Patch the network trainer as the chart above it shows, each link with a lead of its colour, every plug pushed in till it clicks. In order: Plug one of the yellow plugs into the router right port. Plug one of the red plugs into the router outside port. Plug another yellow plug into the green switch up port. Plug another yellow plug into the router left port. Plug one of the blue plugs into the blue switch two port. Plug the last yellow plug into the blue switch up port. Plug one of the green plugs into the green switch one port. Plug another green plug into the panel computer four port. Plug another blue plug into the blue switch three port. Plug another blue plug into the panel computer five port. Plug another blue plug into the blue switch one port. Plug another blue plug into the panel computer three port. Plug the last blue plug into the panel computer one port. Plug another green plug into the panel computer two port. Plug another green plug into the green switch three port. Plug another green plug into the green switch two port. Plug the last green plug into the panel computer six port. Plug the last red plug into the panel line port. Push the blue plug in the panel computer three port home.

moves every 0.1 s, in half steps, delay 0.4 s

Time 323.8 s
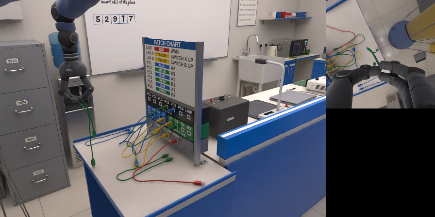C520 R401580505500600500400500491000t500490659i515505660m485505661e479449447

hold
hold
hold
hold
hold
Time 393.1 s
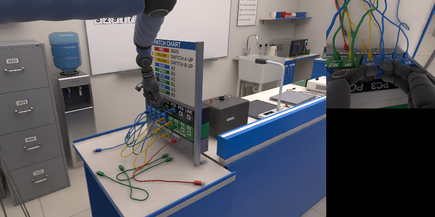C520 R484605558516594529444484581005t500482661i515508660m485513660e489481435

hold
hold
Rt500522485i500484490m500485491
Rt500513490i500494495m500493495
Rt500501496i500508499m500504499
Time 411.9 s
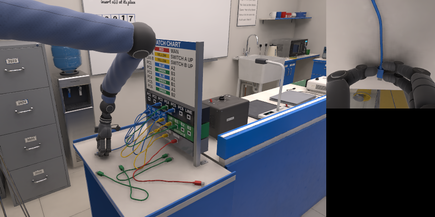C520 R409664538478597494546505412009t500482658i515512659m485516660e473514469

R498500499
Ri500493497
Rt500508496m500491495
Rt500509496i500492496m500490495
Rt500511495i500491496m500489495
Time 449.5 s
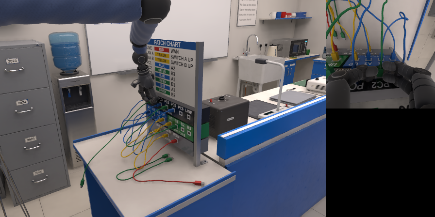C520 R476604571514596526444486582013t500481659i515516659m485518659e485486448

Rt500493501
hold
Rt500492502
hold
R497500492t500492503
R493496488
R479490479t500493504
R466484470
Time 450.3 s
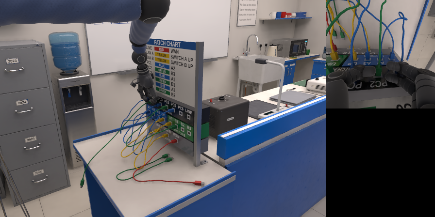C520 R476604571515596526444487582023t500477657i515523660m485523660e484485449

R450474462t500501501e508486475
R436468453t500505499e508478470
R426468442501504503500t500506498e510484461
R421472433503510508500e514498449
R422478427505520518500e516506435
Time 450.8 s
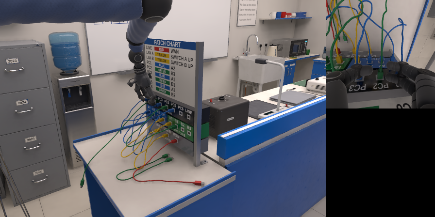C520 R471601566515595526444486582030t500470661i515523660m485523660e486484446

R424486423506528523500
R428494425508532529500
R429498427509536531500
R431506426508538533500e515544401
R432510429510540534500e510546393
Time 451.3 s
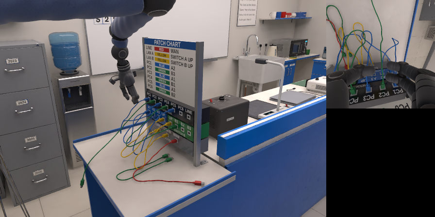C520 R452595549510595528455479587024t500476659i515523660m485523660e489481434

R436516431512542535500e503558384
R438522432514542536500e495566378
R440524431513542537500e490564370
R442530432513544537500
R444534437513544537500
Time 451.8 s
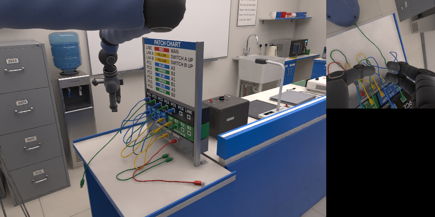C520 R434596530495593537495463593024t500476659i515523660m485523660e492490411

R446538438513544537500
R448544439514544536500
R448546441514544536500e447564367
R453548446515542534500e447546381
R457550452513540533500e446544391
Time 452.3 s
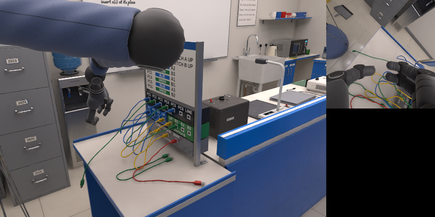C520 R419603512483584552545460580024t500476659i515523660m485523660e489508380

R458552457514536531500e444548401
R460554458513536529500
R464556460511536528500
R463560462511534528500
R464566465514534527500
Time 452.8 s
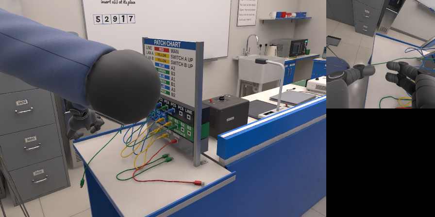C520 R406615498482572567582473551024t500476659i515523660m485523660e477523350

R466572465514536527500
R467580468512536526500e450562471
R467588473512536526500e452570488
R468598480512536526500e450582498
R472604489511532523500e451586509
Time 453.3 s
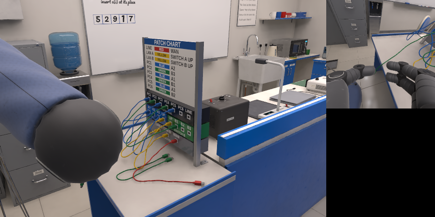C520 R397631488488561578598493520024t500476659i515523660m485523660e463538333

R476606499508526520500e455584520
R481608511505518512500e462578533
R490606526e474570545
R497594538500502500500e483558549
R501576543e490548548
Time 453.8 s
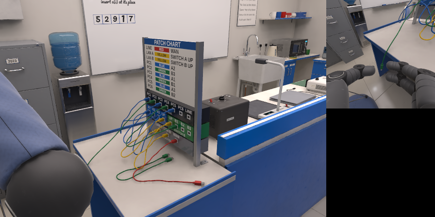C520 R391656483500552586598517490024t500476659i515523660m485523660e450558332

R502554541
R501536534
R501520525
R499510515
R499504506498500499500
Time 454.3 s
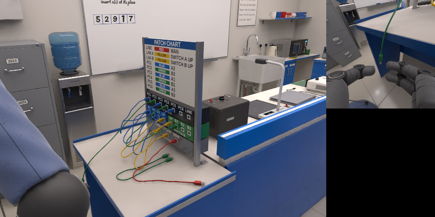C520 R390681491503550587597521485024t500476659i515523660m485523660e443576344

R498500504
hold
hold
hold
R498494508
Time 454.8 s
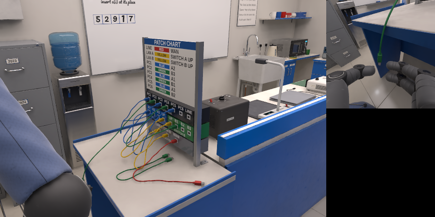C520 R390685496503551586597521485024t500476659i515523660m485523660e442581349

R499492515498502499500
R500488527494504499500
R499488533492504498500
R499494538494504499500e506508529
R502500537e506508529
R502502532498502499500e504508524
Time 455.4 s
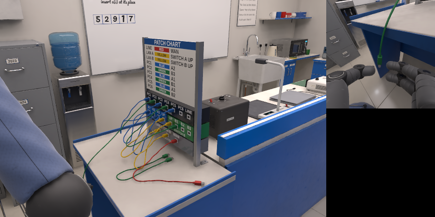C520 R390684498504552586596520483024t500476659i515523660m485523660e442581350

R500506522
R499506515
R499504511
hold
R498500504
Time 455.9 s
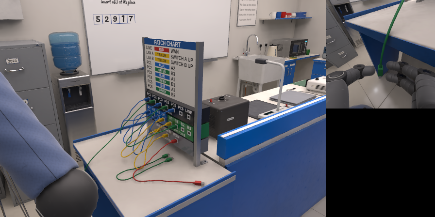C520 R391684507506555583596519480024t500476659i515523660m485523660e443584357

hold
hold
R497498501
hold
hold
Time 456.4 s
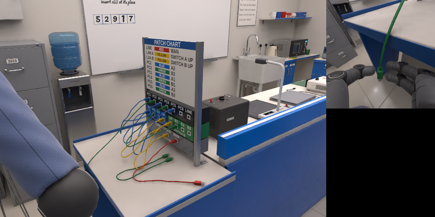C520 R392685509506555583596519480024t500476659i515523660m485523660e442585359

hold
hold
hold
R498500499
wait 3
Rt500504500i500495500m500495500
hold
Rt500504500i500495500m500495500
Rt500503500i500495500m500495500
Rt500503500i500495500m500495500
Rt500504500i500495500m500495500
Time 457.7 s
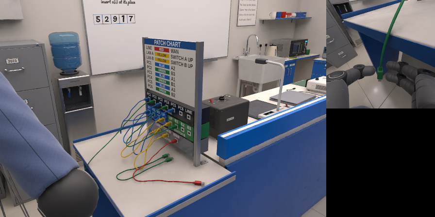C520 R391686509506555583596519480022t500477659i515522660m485522660e442585359

Rt500499500i500495500m500500499
Ri500495500m500501500
Ri500494500
R498500499t500504498i500499499m500498499
Rt500509495i500497497m500494497
